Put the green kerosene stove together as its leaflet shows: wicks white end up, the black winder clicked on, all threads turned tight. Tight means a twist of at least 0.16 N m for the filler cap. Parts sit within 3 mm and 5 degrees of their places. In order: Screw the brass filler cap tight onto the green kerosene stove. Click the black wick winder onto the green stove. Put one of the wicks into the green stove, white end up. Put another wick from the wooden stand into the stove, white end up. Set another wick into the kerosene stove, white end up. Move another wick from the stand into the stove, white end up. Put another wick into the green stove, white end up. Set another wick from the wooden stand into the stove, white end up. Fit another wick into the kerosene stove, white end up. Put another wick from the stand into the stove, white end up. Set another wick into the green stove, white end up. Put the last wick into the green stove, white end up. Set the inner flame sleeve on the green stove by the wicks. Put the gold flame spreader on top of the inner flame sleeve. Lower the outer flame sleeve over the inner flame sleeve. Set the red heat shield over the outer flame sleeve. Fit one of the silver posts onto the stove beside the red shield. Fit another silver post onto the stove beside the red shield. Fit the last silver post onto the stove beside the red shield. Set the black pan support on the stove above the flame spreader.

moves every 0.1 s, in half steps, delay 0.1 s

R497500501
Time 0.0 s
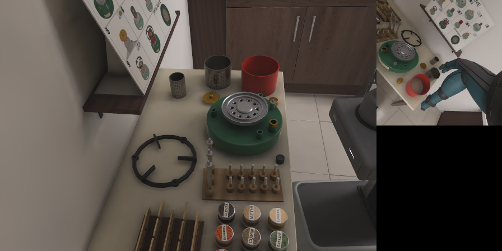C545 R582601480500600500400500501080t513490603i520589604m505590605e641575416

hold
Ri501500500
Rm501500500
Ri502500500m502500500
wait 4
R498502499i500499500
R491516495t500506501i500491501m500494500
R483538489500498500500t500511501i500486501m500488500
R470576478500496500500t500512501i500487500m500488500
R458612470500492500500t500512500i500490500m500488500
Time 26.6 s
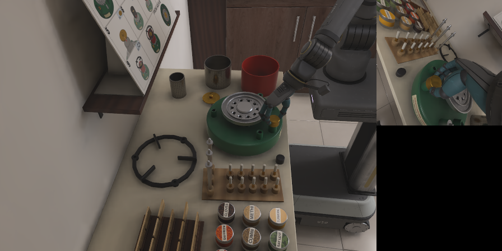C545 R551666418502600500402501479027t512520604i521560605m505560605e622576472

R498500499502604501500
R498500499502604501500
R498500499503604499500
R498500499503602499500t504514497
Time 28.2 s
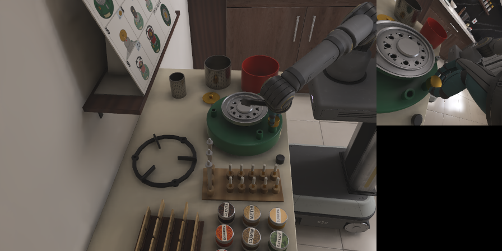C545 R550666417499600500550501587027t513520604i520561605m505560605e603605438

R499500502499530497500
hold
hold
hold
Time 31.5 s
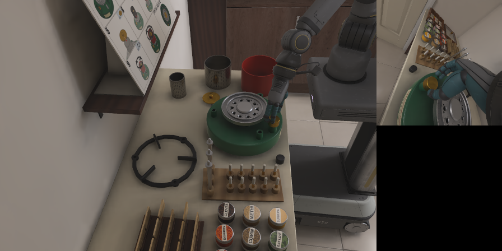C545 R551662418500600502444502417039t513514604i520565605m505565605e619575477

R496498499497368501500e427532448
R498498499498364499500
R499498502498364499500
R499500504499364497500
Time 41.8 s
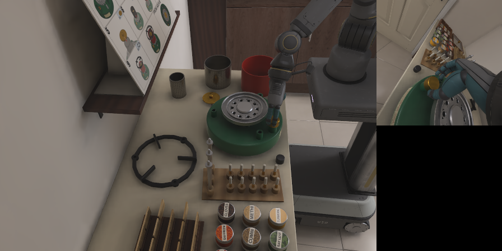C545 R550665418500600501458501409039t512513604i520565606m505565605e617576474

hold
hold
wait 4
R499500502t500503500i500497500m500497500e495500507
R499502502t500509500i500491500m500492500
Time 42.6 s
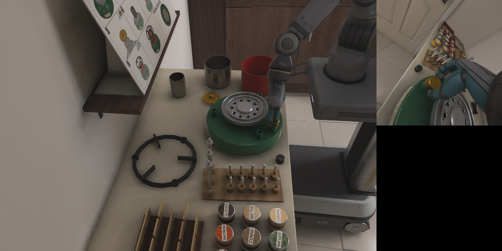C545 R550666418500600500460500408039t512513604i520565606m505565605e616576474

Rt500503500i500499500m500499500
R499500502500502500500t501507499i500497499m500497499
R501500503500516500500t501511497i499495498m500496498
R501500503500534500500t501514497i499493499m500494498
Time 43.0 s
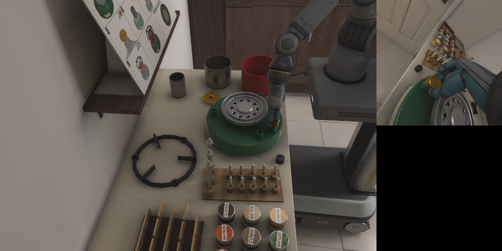C545 R550666418500600501460500408030t513518604i520562605m505561605e616576474

R501500503501552498500
R499500502501564498500i499493499m500494499
R500500500500568500500t502513497i499492498m500493498
R500500500499566502500
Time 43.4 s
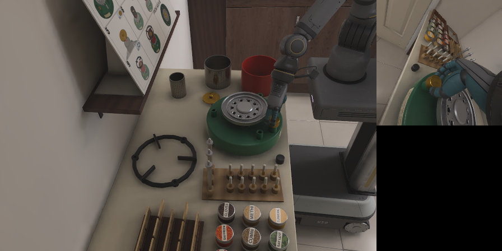C545 R550666418501600501439501421027t512521604i520561605m505561605e618576476

R500500500497562501500
R500500500498562499500e528502470
R500500500498574499500
R500500500500586500500
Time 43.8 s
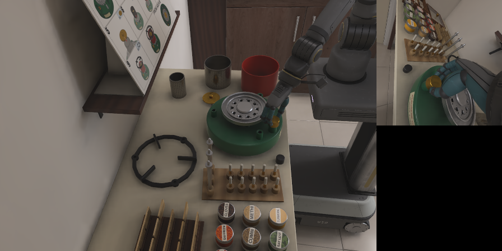C545 R551666418501600500415501448027t511521604i520561605m505560605e622575474

R498498499501596503500
R498498499501602503500
R498498499501602503500t504513497
R500500500500604500500e516544414
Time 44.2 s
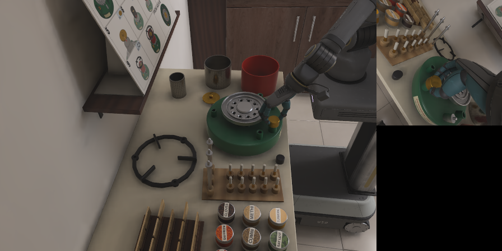C545 R551666418501600500400501496027t511520604i520560605m505560605e630578462

R500500500500604500500e493542427
R499502502500604500500
R499502502501604498500
R499502502499604497500t506514497
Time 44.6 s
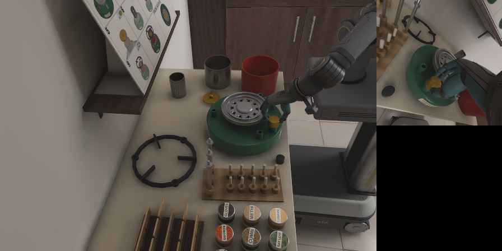C545 R551666417500600500414500552027t511520604i520560605m506560605e631585449

R497502501499604497500
R498500499499602497500
R498502499499596497500
R497502501499586497500
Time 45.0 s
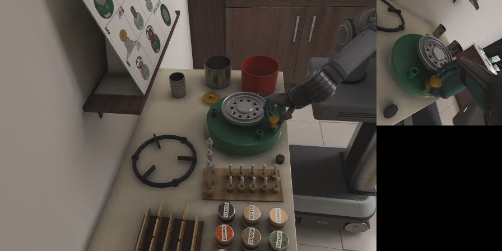C545 R551666417499600500458500591027t512520604i520560605m505560605e625595438

R497502501499570497500
R497500501499554497500
R499500502499534497500
hold
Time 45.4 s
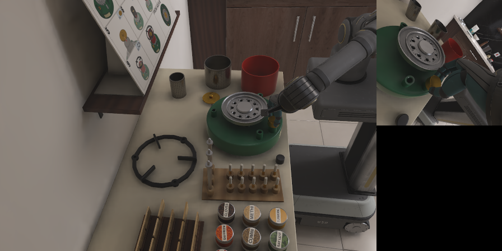C545 R550666417499600500500500600027t513520604i520560605m505560605e617602433

hold
hold
Rt502511497i499495499m500496499
R497496501t501504500i500498500m500499500
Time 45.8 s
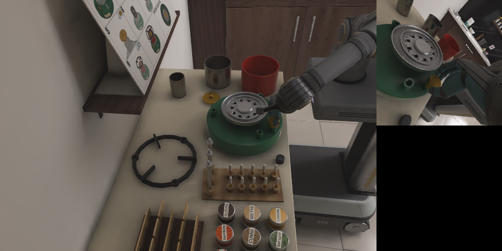C545 R551666417499600500507500600027t513520604i520560605m505560605e616603433

R497488501499492497500t500499500i500501500m500501500
R499480502499482497500t500499500i500501500m500501500
R502476501499462497500t500498500i500502500m500502500
R502480501500442500500t500497500i500503500m500502500
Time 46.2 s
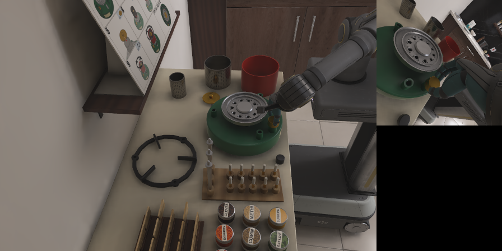C545 R550664417500600500501500600030t513519604i520561605m505561605e616602434

R502486501500414500500t500495500i500504500m500503500
R501492503500392500500m500503500
R501496503500376500500
R501500504500370500500
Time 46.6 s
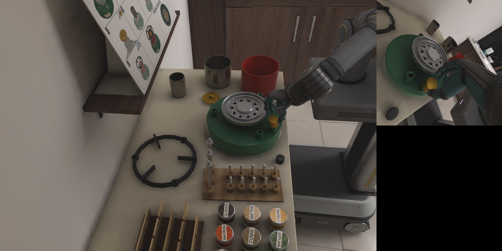C545 R550662417500600499454501589038t512514604i520565605m505564605e624594439

R501500503500366500500
R501500503500366500500
R501500503500364500500
R501502503500368500500
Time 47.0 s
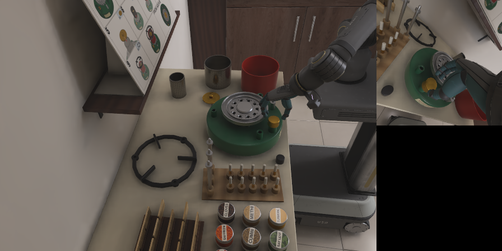C545 R551662417501600500405501532039t512514604i520565605m505565605e630582455

R499500502498384499500
R499500502498402499500
R499498502498416499500
R499498504497424501500
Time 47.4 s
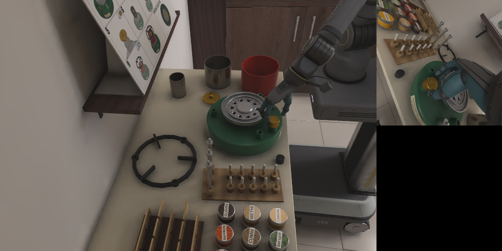C545 R551663417501600501405502467039t512514604i520565605m505565605e625575472

R497496503499430502500
R496498505499434502500
R497498503500436500500
R499498502500430500500
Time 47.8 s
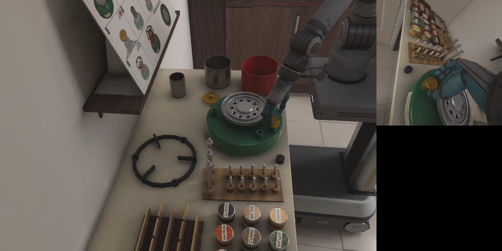C545 R551663418501600501426501433039t512514604i520565605m505565605e622575477

R498498499498412499500
R498496499497396501500
R496496499496380501500
R496496499496372501500
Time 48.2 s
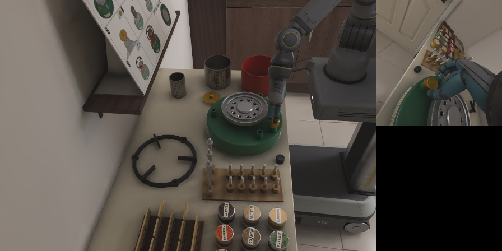C545 R551662418500600502467502406039t512514604i520565605m505565605e618576474

R497500501498366499500
R497500501501364498500
R499502504501364498500
R499500502501364498500
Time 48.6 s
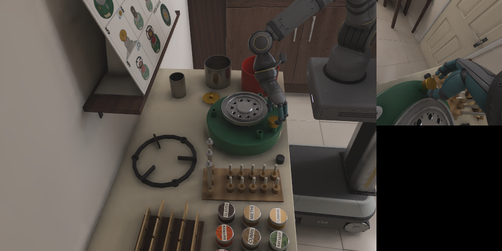C545 R550662417499600501541501409039t512514604i520565605m505565605e606582465

R499500502501368498500
R499502502501376498500
R499508502501394498500
R501514503500414500500
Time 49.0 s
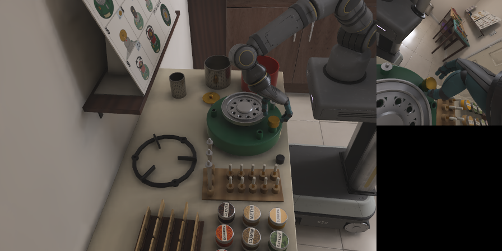C545 R550662417499600500592501461039t512514604i520565605m505565605e594593458

R501518503500440500500
R501520503500462500500
hold
R499508502
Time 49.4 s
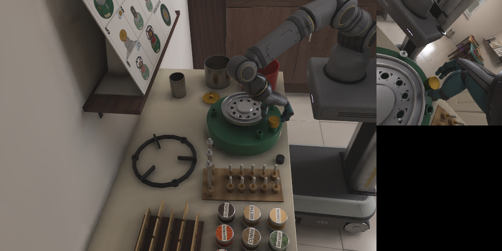C545 R550665417500600500600500495039t512514604i520565605m505565605e590599454

hold
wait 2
R499500502t500506500i500495500m500495500
R499502502i500489500m500489500
hold
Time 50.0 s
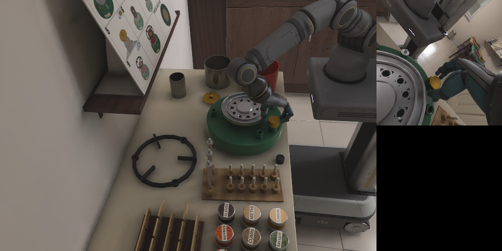C545 R550666417500600500600500496037t513515604i520564605m505564605e589600453

R499500502500502500500t500505500i500501500m500501500
R497500501500516500500t500505499i499499499m500499499
R497502501500534500500t501513497i499495499m500495498
R499500502500554500500t502519495i499489498m500489497e514476514
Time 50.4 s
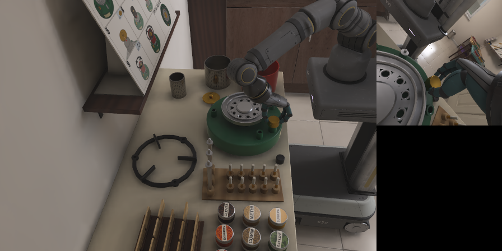C545 R550666417500600500600500494029t512519605i520561605m505561605e589600453

R501500503500568500500i498488497m500489496
R501500503500582500500t502519494i498488497m500489496
R501500504500592500500
R499500504500598500500t503520494m500490497
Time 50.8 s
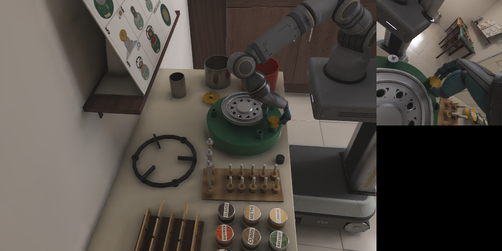C545 R550666417500600501592501460026t512520604i520559605m505559605e592595456

R499500504500600500500
R501500504499600502500e556452533
R501500504499600502500
R501500504499598502500
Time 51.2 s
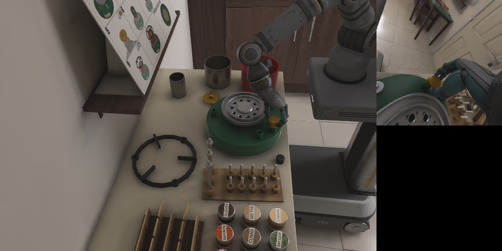C545 R550666417500600501556501417026t511520604i521559605m506559605e599586462

R499500504498594499500
R499500504498588499500t508520494
R497500503500580500500t510520495m499488496
R497498503500568500500
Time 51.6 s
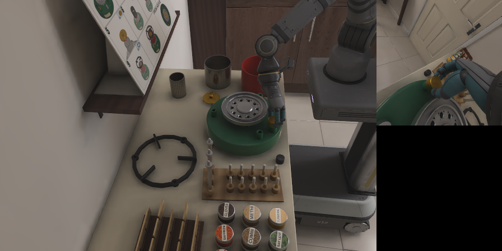C545 R551666418500600500505500400026t506520604i521558605m506560605e609580468

R497498503500556500500t513520495i498491498
R499500504500544500500
R501500503500532500500t515520494i497490497
R501500503500520500500
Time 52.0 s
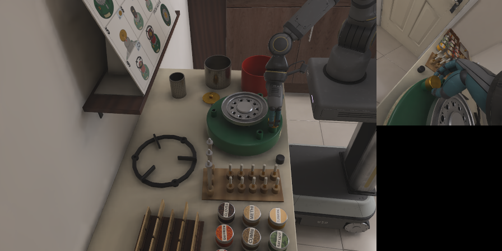C545 R550666418500600500470500404025t506521604i522559605m506559605e614577472

hold
Rt516519494i497488497m499489496
hold
hold
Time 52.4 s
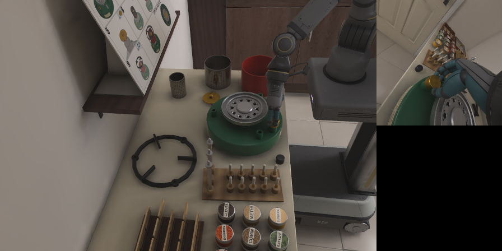C545 R550666418500600500462500407024t506522603i522559605m506559605e616577473

R504498501t508509498i498493498m499495498
R506496500t499500500i500499500m500501500
R506488500t499499500i500501500m501502500
R504478499t500498500i500501500m501502500
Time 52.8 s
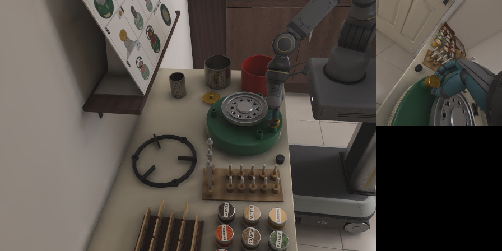C545 R550666418500600500462500408025t506521604i522560605m505559605e616577473

R503468499502500501500t501498500i500501500m500502500
R503464497502502501500t501497500i500502500m500502500
R514468486500510500500t503493500i500505500m500505500
R525478473500518500500t504494501i499504500m500504500
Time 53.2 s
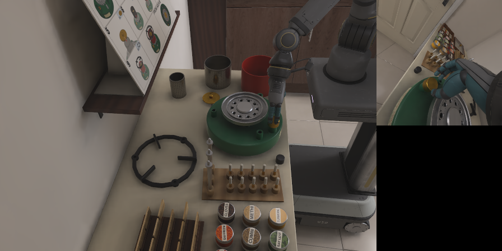C545 R551662417500600501461501408030t507519604i522562605m506562605e617576475

R530506447500534500500t504496501
R527536427500548500500t503498501
R512570419500562500500t502499500i499500500
R500592425497568501500t502500500e508532386
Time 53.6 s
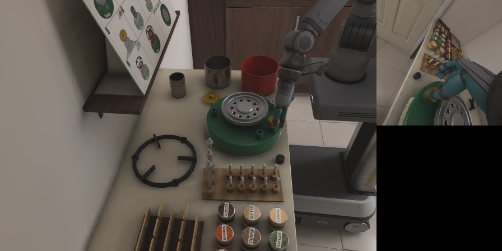C545 R555662410501600501447501415040t511513605i521566605m506566605e620576475

R492602446497564501500
R490598464499554504500
R491576484499538504500
R493554495499524502500
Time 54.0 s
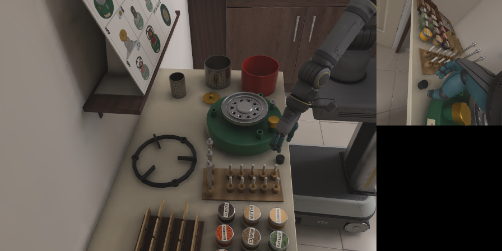C545 R555678400501600501421501439040t513513605i520566605m506566605e621582456

R496530501
hold
hold
hold
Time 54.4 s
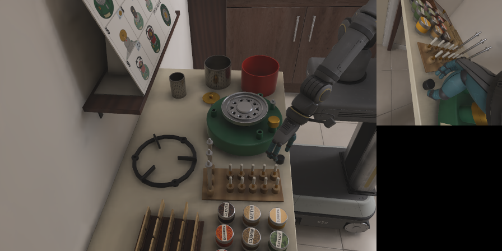C545 R554685399501600500415501448040t513513605i520566605m506566605e623586449

hold
R501502503
R502506501
R503510499499502502500
R503512499
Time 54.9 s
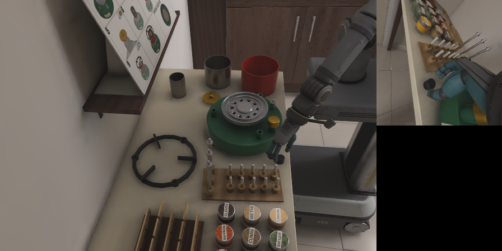C545 R554686399500600500415501448040t513513605i520566605m506566605e622586449

R502512501
R501512503
R499514502
hold
